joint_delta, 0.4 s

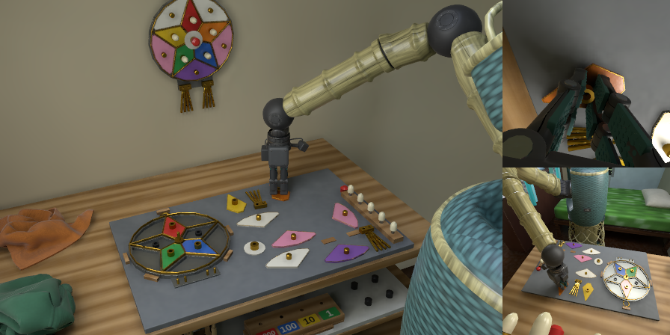R joints 126 21 34 91 -48 -56 -12, 820 -146 817, -1 1 -100, -78 63 1, 12. Torso joints 486. Camera -221 667 1626, 72 -49 -49, -58 -81 -3

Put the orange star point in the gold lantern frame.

R519488504496522484523488
